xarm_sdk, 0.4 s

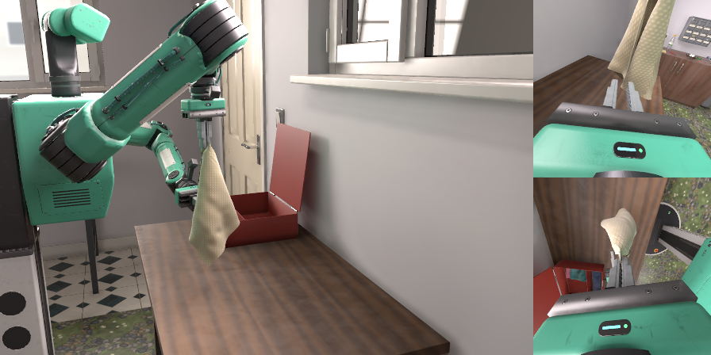R 392 -71 411, 0 -1 -100, -95 -30 1, 3. L 408 -9 213, 25 -96 -14, -97 -25 0, 17. Base. Camera 130 -1332 618, 32 92 -23, 94 -33 -2
right.set_servo_cartesian([392.5, -70.9, 411.2, 179.7, -0.2, -72.3])
right.set_gripper_position(20)
left.set_servo_cartesian([407.9, -8.8, 213.2, -179.3, -81.9, -76.2])
left.set_gripper_position(132)
base.move(0.0, 0.0, 0.0)

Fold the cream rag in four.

right.set_servo_cartesian([392.0, -70.8, 411.4, 179.7, -0.2, -72.3])
right.set_gripper_position(0)
left.set_servo_cartesian([413.9, -43.9, 213.7, -179.2, -81.8, -76.4])
base.move(-0.2, 0.2, 0.0)
